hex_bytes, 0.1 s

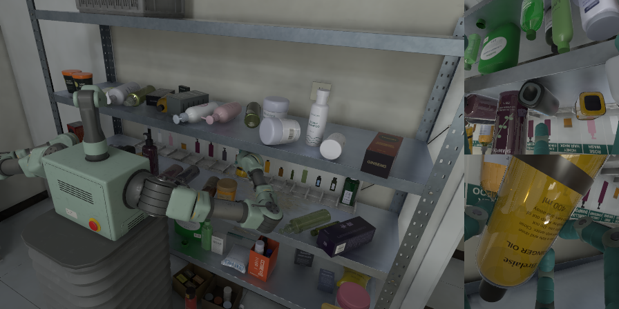R 87 625 1261, -11 34 94, -96 -28 -2, 53, tips 0 -56 146, 18 15 143, -17 16 143. L -605 740 1219, 43 85 30, -85 27 46, 142, tips 0 82 147, 71 -41 147, -71 -41 147. Base. Camera 1766, 2 44 90, 100 -5 0

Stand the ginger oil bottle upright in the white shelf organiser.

8017B381483D7CD7DCBC68008008008008008007EE809800800800800800800800000800800800800800800800800800800800800
